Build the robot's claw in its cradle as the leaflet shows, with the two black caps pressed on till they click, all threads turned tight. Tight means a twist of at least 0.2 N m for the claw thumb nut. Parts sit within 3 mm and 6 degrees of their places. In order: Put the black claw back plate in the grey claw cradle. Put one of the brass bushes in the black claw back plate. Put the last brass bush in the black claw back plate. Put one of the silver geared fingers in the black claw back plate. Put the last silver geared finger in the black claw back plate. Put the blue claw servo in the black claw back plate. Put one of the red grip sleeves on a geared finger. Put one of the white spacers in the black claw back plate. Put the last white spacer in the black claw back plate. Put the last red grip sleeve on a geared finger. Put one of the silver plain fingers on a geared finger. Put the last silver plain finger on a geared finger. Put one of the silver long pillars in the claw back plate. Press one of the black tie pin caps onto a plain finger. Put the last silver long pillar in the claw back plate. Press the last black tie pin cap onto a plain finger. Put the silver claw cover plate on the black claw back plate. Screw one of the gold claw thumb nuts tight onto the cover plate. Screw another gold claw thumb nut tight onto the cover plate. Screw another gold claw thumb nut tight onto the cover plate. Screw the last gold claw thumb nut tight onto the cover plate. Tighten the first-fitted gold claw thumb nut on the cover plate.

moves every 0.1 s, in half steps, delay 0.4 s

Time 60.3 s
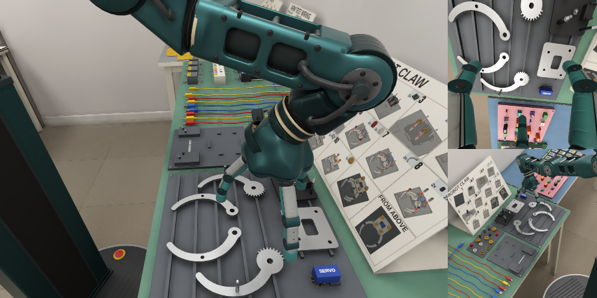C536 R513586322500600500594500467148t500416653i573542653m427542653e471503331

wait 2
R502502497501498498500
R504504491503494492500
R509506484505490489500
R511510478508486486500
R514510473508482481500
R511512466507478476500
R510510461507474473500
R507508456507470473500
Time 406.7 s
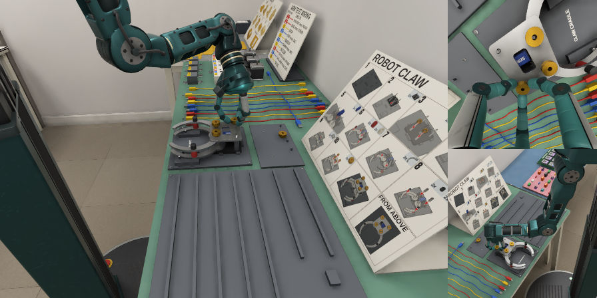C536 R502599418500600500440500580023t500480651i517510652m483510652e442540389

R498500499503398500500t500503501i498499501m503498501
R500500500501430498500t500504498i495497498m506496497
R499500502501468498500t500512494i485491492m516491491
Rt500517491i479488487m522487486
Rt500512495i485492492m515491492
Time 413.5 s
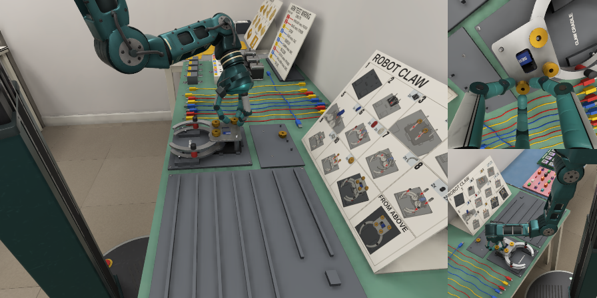C536 R502599418499600500435499576030t500476652i520512652m480512652e441540388

R501500498501414498500t500503500i498499500m503499500
R501498498501450498500t500504500i497498500m503498500
Rt500505500m503498500
Rt500504500i497498500m504498500
R500500500500508500500t500504500i497498500
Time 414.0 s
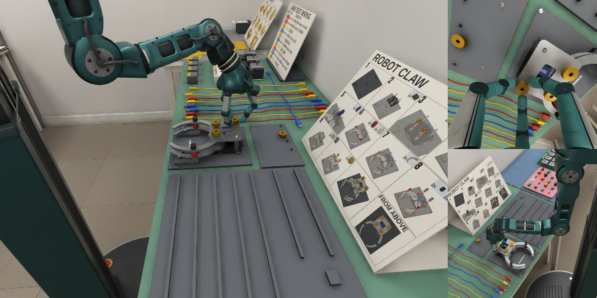C536 R502599419499600500401499490031t500476652i521512652m479512652e430541379

R500500500500532500500t500499500i497498500m504498500
R500500500500554500500t500502499i498499499m503498499
R500502500500564500500t500512494i487493493m514492492
R502500501500566500500t500521490i478487486m523487485
R500500500500566500500t500523487i474485482m527484481
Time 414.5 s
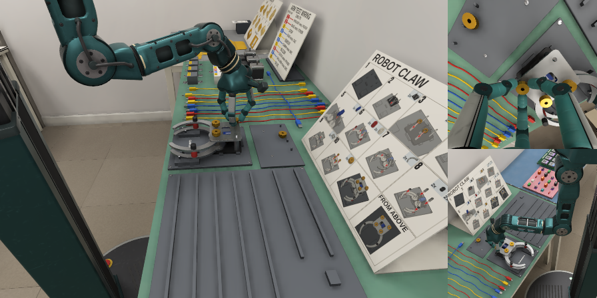C536 R502598418500600500405500470023t500481653i517510652m483510652e429541378

R500500500500566500500
R500498500499566502500
R500498500499558502500
R500498500500534500500
R500498500500514500500
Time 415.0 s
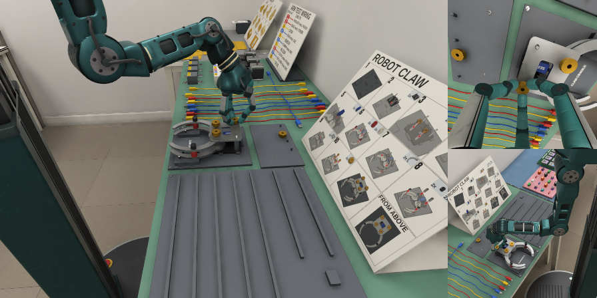C536 R502599418500600500403500524018t500483652i515509651m485509651e433541381

hold
hold
hold
hold
hold
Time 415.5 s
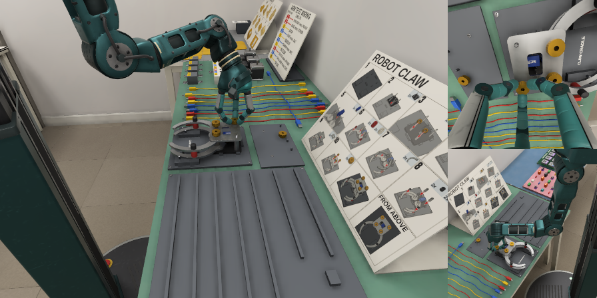C536 R502599418500600500419500559018t500483651i515509651m485509651e437541385

R500496500
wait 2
Rt500514493i482490490m518489490
Rt500503499i496497498m505497498
Rt500499500i501500500m499500500
Rt500499500i501501500
Rt500499499i501501499m499501499
Rt500498499i501501499m498501499
Rt500497499i502501499m498501499
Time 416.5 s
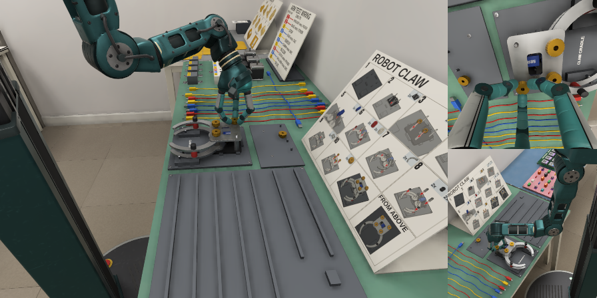C536 R502598418500600500419500559020t500482652i516509652m484509652e438541385

Rt500498500m498501500
Rt500498501i501501501
Rt500498501m499501501
Ri501501501
Rm499501501
Rt500499500
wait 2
R498492499
R498482499
R503476500
R507474500500498500500
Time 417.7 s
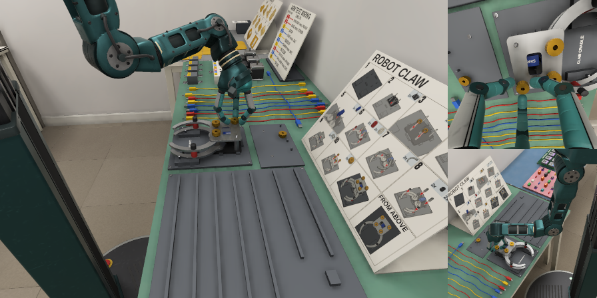C536 R502598418500600500420500559031t500476652i520512652m479512652e438541386

R523480499500492500500
R543490498500486500500
R563500501500480500500
R578504501500474500500
R586516500500472500500
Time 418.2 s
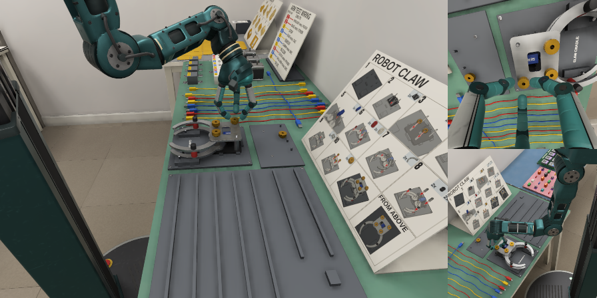C536 R503593418500600500419500558031t500476652i520512652m479512652e438540386

R589532499501472498500
R584546498501472498500
R580554498501472498500
R564548499501478498500
R544536500500486497500
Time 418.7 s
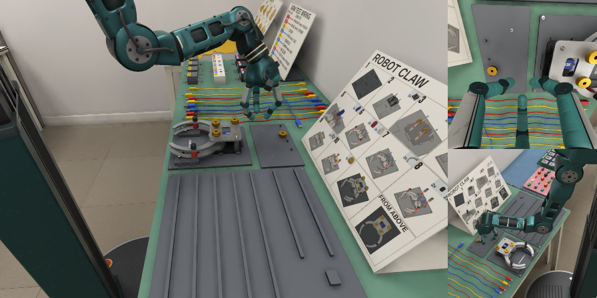C536 R521595418499600500408499540031t500476652i520512652m479512652e448538390

R522520501500492497500
hold
R500500500
hold
hold
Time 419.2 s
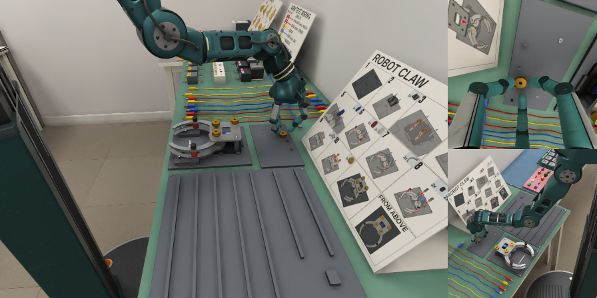C536 R538606418499600500402499522031t500476652i521512652m479512652e463533394

hold
hold
R500502500
hold
hold
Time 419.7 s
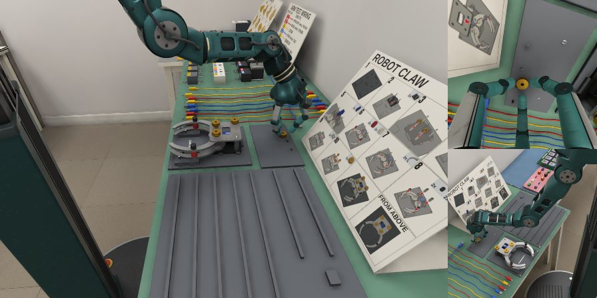C536 R539607418500600500402500521031t500476652i521512652m479512652e463533394

hold
R502504501
R502508501
R499512502
R500512500
R500512500
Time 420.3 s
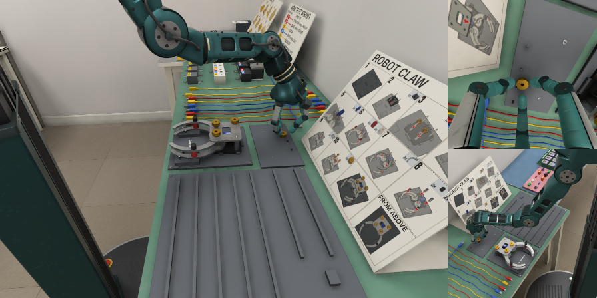C536 R539607418500600500402500521031t500476652i521512652m479512652e463533394

R500510500
R500508500
R502506501
hold
hold
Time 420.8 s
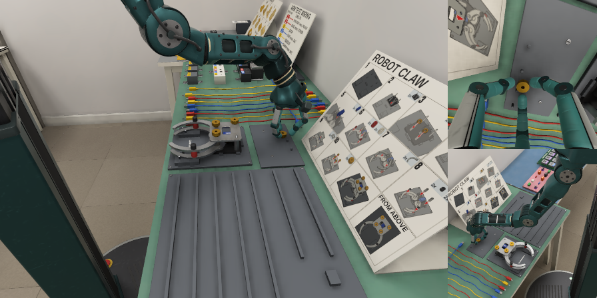C536 R539610418500600500402500521031t500476652i521512652m479512652e464532395

Rt500501500i499500500m502499500
Rt500504500i496498500m504497500
hold
Rt500504500i496498500m505497500
Rt500504500i496498500m505497500
Rt500504500i501500500m501500500
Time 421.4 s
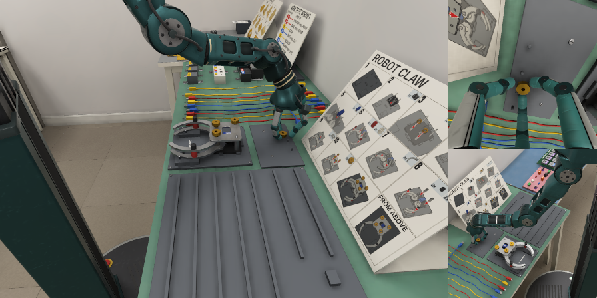C536 R539611418500600500402500521030t500477652i520512652m480512653e465532395

Rt500501500i498499499m503498499
Rt500504497i492495496m508495495
Rt500508496i487492494m514492493
Rt500507497i490494495m511494494
hold
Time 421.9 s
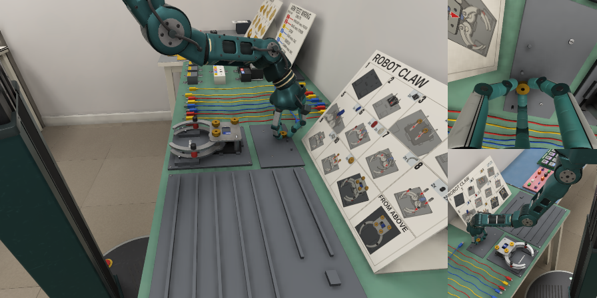C536 R539611418500600500402500521022t500482653i518510653m483510653e465532395

Ri490494495
Rt500507497
Rm511494495
Ri489494495
R500498500t500508496m511494494
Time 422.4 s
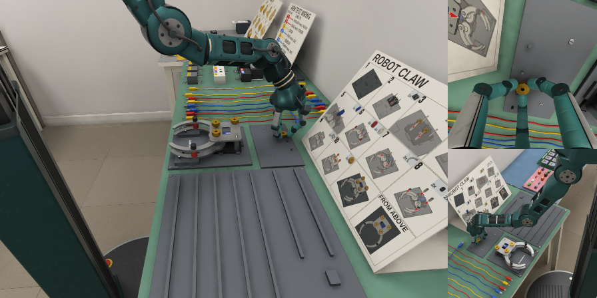C536 R539611418500600500402500521020t500482652i516509652m485509652e465532395

R498486499i489493494m512493494
R497468498
R484448491500496500500i488493494
R465434483500490500500
R442438471500482500500t500509496i487492493m513492493
R424452461500478500500m514492493
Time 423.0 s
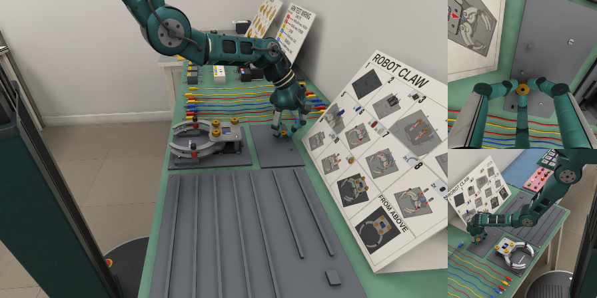C536 R539610418500600500402500521019t500482652i516509652m485509652e464532395

R415474457499476502500
R413490456499474502500
R415500457499474502500
R417502458499474502500
R431502466500478500500
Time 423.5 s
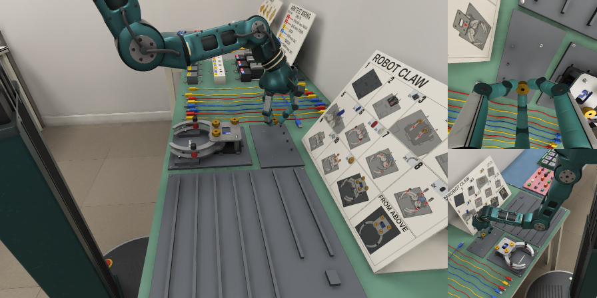C536 R528596412501600501401501510019t500482652i516509652m485509652e449538387

R448502473500484500500
R470506484
R487510494
R498510499
R502504501499498502500
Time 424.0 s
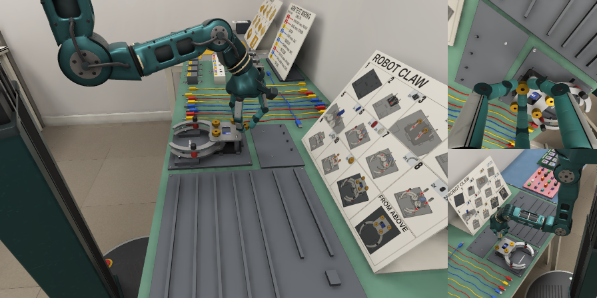C536 R507594402501600500401501488019t500482652i516509652m485509652e426541378

hold
hold
hold
hold
R500504500
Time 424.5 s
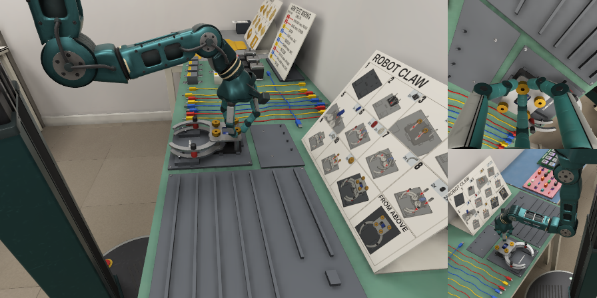C536 R503596400500600500401500484019t500482652i516509652m485509652e422541376

R499506502
R499508502
R499506502
R500506500
R500506500
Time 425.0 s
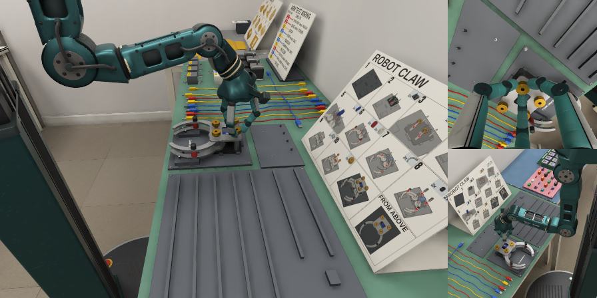C536 R503596400500600500401500483019t500482652i516509652m485509652e422541376

hold
hold
R498504499502540501500
R498504499502578501500t500508497i488493494m512493494
R498504499500598500500
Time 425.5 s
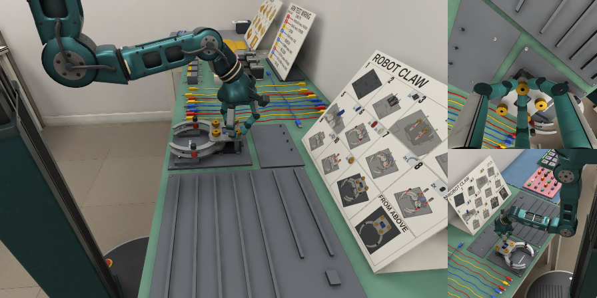C536 R502598400500600500401500483019t500482652i516509652m485509652e422541376

R497502500500608500500i489493495m512494494
R497502500499616502500i490493495
R500504500499618502500t500508496i490494495m511494494
R500504500499616502500t500507497i491494496m510494495
R497502500499616502500t500506497i492495496m509495495
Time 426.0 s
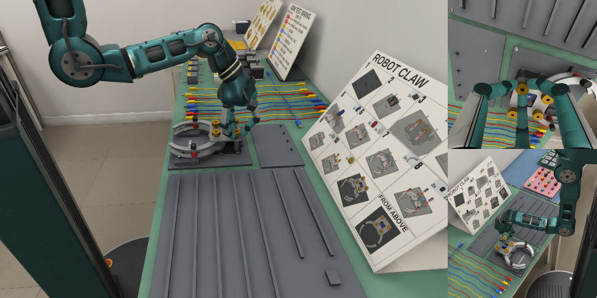C536 R502598400500600501404500528019t500482652i516509652m485509652e426541377

R500502500499586502500t500503499i496497498m505498498
R501500498499540502500t500500501i500500501m501500500
R500500500499482502500t500499500i501500500m499500500
R500502500499428502500t500498500i501501500m499501500
R498502499499396502500t500498499i501501499m498501499
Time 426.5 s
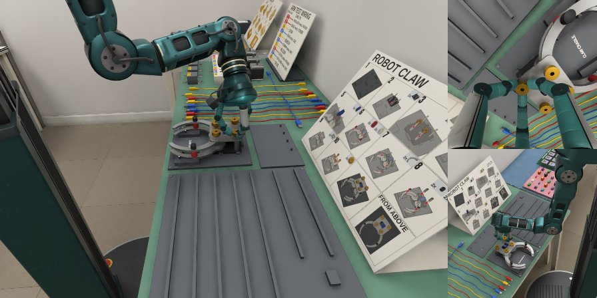C536 R502598400501600501476499597020t500482652i516509652m485509652e440540384

R498498499500386500500t500497500i503501500m497502500
R498498499501384498500t500497500i502501500
R501498498501386498500t500499500i500500501m499500500
R501500498500390497500t500504500i496498500m503498500
R500500500502396497500
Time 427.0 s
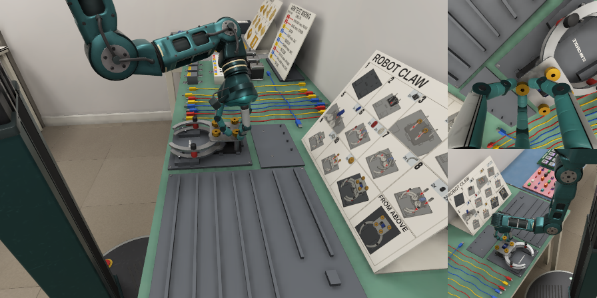C536 R503598400499600500451499587024t500479652i518510652m483510653e437541383

R502498501502414497500
R502498501502450497500t500505497i493496496m507496496
R502500501501494498500t500512494i483490490m517490490
R500500500500544500500t500515492i479488487m521488487
R500498500500580500500t500516492i478488486m521488486
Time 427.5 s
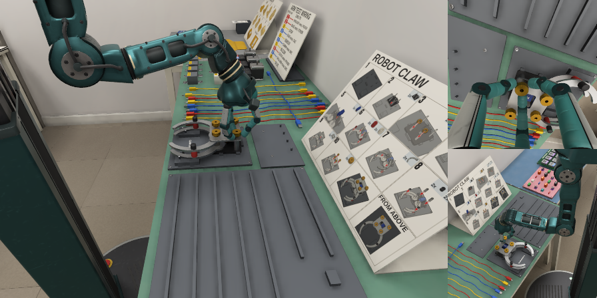C536 R502598400499600500400499505024t500479652i517510653m483510653e424541376

R502498501500600500500m522487486
R502498501500610500500m521488486
R502498501500614500500
R502498501500614500500
R502498501500614500500
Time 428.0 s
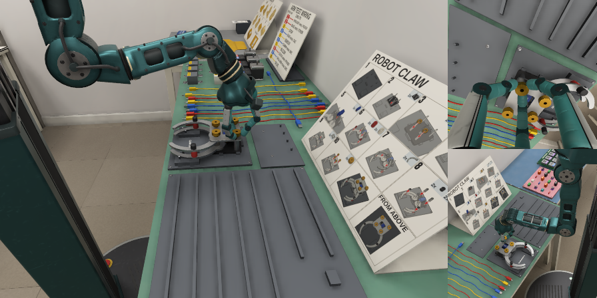C536 R502599400500600500401500513018t500482651i515508651m485509651e424541376

R502498501500612500500t500513493i482489489m518489489
R501498498499578502500t500506497i492495496m508495496
R501498498500530503500t500499500i500500501m499500500
R501498498500470503500i501500500
R500498500502418501500t500498500i501500499m499501500
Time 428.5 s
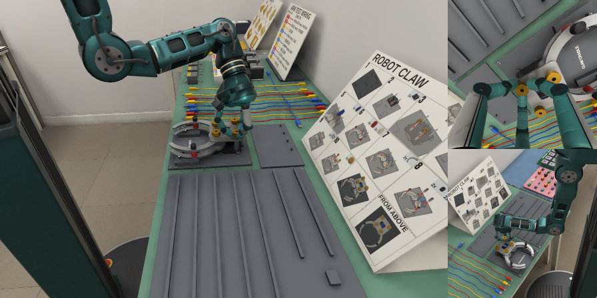C536 R502599400501600501459500591018t500482651i515508651m485509651e437541383

R498500499500392500500t500498500i501500499m498501500
R498500499500386500500t500498500
R498500499500384500500t500499500
R500500500501384498500t500499502i500500501m500500501
R500500500501392498500t500502501i498499501m503498501
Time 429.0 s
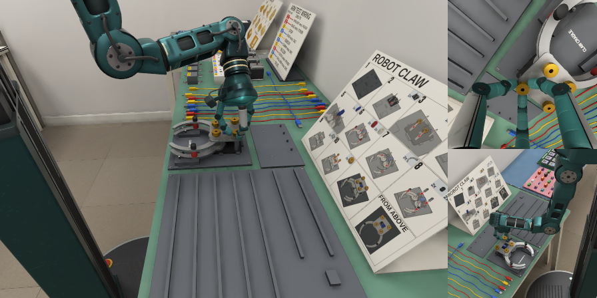C536 R503598400500600500466500594023t500480651i517510652m483510652e439540384

R498500499501400498500t500503501
R500500500501420498500t500503499i496498498m504498498
R502500501502458497500t500508496i490494494m511494494
R499500502503504500500t500510495i487492493m514492492
R499500502502552501500t500506497i490494495m510494494
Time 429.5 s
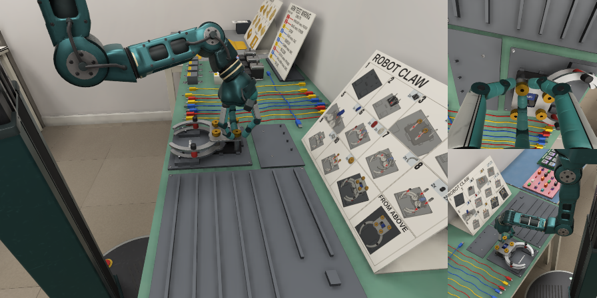C536 R502598400499600499402499519025t500478653i518510652m482510653e425541377

R499500502502584501500t500508496i488493494m513493493
R499498502500602500500t500510496i487492493m514492493
R502498501500612500500t500513494i484491490m517490490
R502498501500614500500t500515493i481489489m519489488
R502498501500616500500t500511494i485491491m516491491
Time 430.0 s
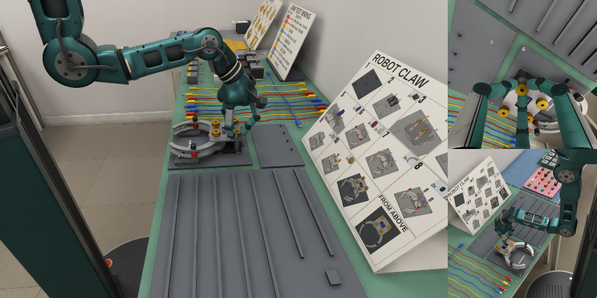C536 R502598400499600500400499499019t500481651i515509651m484509652e423541376

R502498501499616502500t500504499i495497498m505497498
R502498501499606502500t500499500i501500500m499500500
R502498501499568502500t500498500i501501500m499501500
R500498500499528502500t500498500i501501500m498501500
R500500500t500497500i501501500m498501500
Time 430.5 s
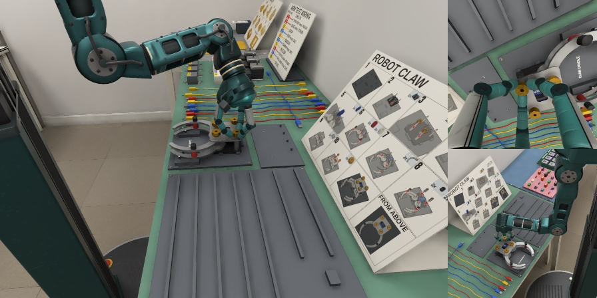C536 R502598400501600501444499583019t500482651i515508651m485509652e435541381

Ri501501499
R500500500502492501500t500499500
R499500502502452501500
R499500502500410500500t500499500i502501501m498501500
R498500499500390500500
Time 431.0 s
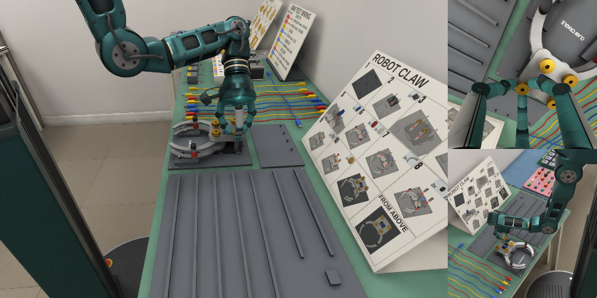C536 R503598400501600500493500600025t500479652i518510652m482510652e443540386

R498500499501386498500i502501501m498501500
R498500499501386498500
R498500499500386497500t500501500i498499500m502499500
R501500498500394497500t500503500i496498500m504498500
R500500500501400498500t500503501
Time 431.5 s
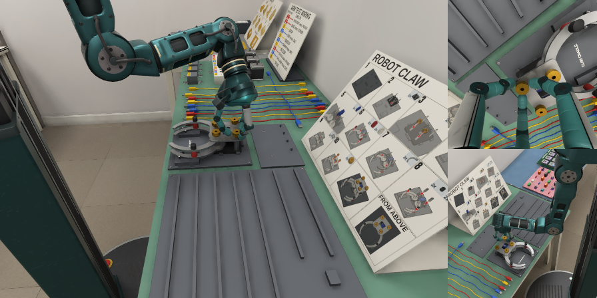C536 R503598400499600500443499582029t500477652i519511652m480511652e436541382

R500500500501428498500t500503501i497498500m503498500
R503498500501466498500t500505498i493496497m507496497
R501500498502516501500t500515492i480488488m520489488
R500500500502560501500t500515492i479488487m520488487
R500500500500588500500t500511495i484491491m516491491
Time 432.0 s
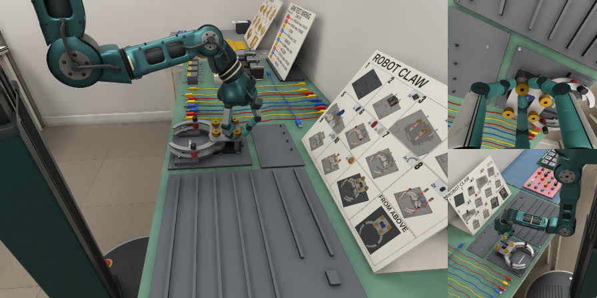C536 R502598400499600500400499497024t500479652i517510652m482510652e423541376

R500498500500604500500t500512494i483490490m517490490
R500498500500612500500t500514493i481489488m519489488
R500498500499616502500t500515492i479488487m521488487
R502498501499616502500
R502498501499614502500
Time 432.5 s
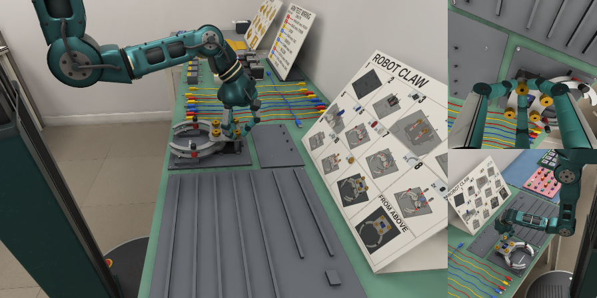C536 R502599400499600501402499519019t500482651i515509651m485509651e425541377

R501498498499600502500t500510495i486492492m514492492
R501498498499558502500t500502499i496498498m503498498
R501498498500506500500t500499500i501500500m499500500
R500498497500448500500t500498500m499501500
R500498497500406500500t500498500i501500500m499501500
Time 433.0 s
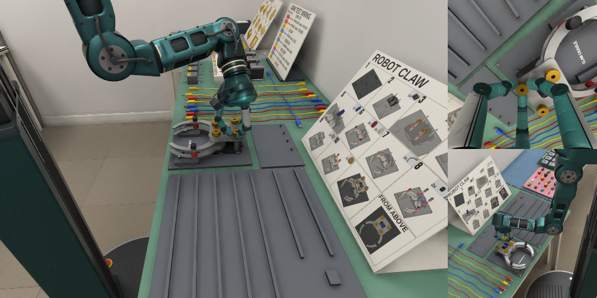C536 R502599400500600501466499594018t500482651i515509651m485509651e439541384

R498500499500388500500t500498500i501500499m498501500
R498500499500384500500
R500500500503384500500
R499500502503386500500t500501501i498499501m499501500
R500500500501394498500t500502501
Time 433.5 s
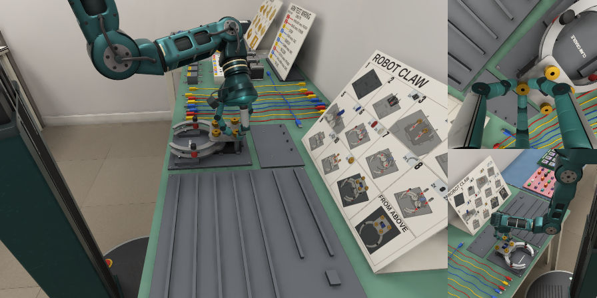C536 R503598400500600500457500590024t500480651i518510652m483510652e438541383

R500500500502402497500t500503501m499501501
R500500500502434497500t500505498i494496497m507496497
Rt500516492i480489488m521488489
R499500502500524500500t500521488i474485481m528484482
R499500502502568501500t500515492i481489488m519489489
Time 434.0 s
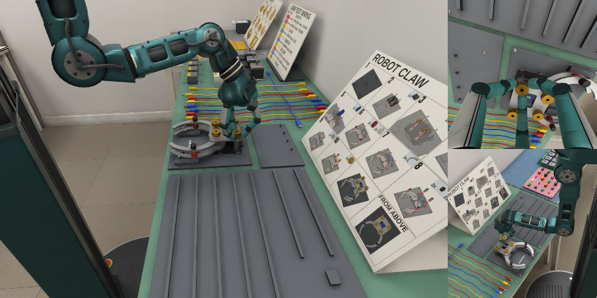C536 R502598400498600500401498511025t500479652i517510652m481511652e425541377

R499500502500594500500t500514493i483490490m517490491
R500498503500608500500t500515492i481489488m519489489
R500498503500614500500t500517491i479488486m521488487
R502498501500616500500t500518490i478487485m523487485
R502498501497616500500
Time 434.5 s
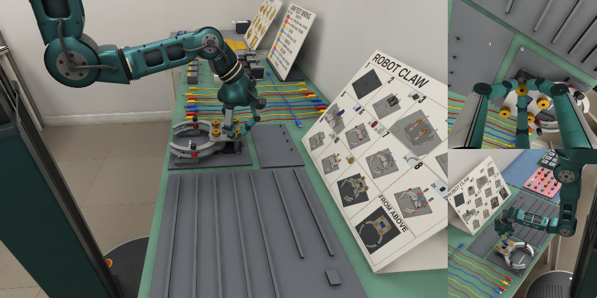C536 R502598400499600500400499504018t500482651i514508651m484509651e424541376

R502498501497616500500m522487486
R502498501499594502500t500510495i487492493m513492493
R503498500499552502500t500501500i499499500m501499500
R501498498499496502500t500499500i501500500m499500500
R501500498500438500500t500499500i501500500m499501500
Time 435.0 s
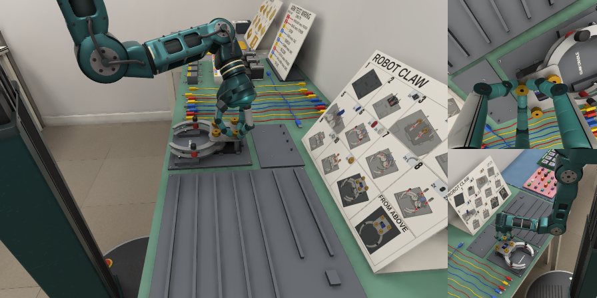C536 R502599400500600501450499587018t500483651i514508651m484509651e436541382

R501500498500400500500t500498499i501500499m499501499
R498500499500388500500
R498500499500386500500i500500499m499501500
R498500499501386498500
R500500500501388498500t500501502i499499502m501499502
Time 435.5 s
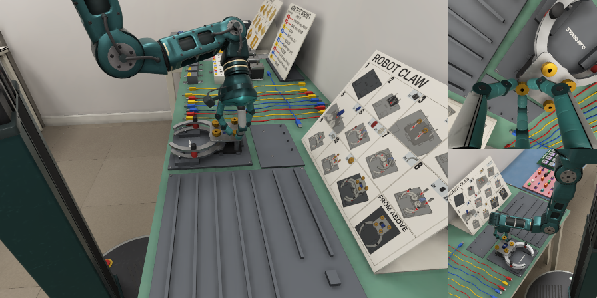C536 R503598400500600501471499596022t500481652i517510652m483510651e440540384

R500500500501398498500
R501500498501410498500t500502501i499499501m502499501
R501500498501444498500t500505497i493496496m507496496
R500498500501478498500t500516492i480488487m520488488
Rt500521488i473485481m527484481
